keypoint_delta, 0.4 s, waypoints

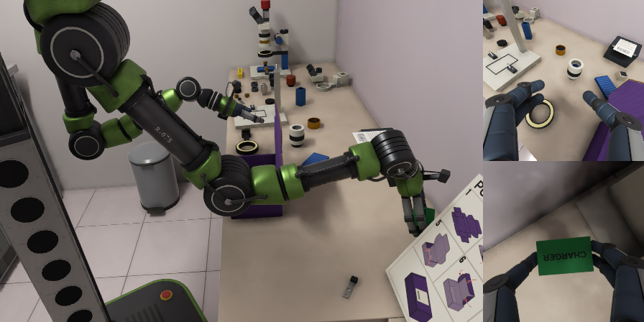R 382 638 704, 34 93 -16, -42 0 -91, 70, tips 0 -42 145, 12 45 147, -12 45 147. L -5 565 1170, 67 58 47, 58 0 -82, 59, tips 0 39 145, 12 -37 147, -12 -37 147. Base. Camera 1482, -4 53 84, 100 8 0

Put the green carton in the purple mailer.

R439466499487500501519499520t500509499i500491500m500492500 L500500500502500496497500504t500499500i500500500m500500500 B500500500
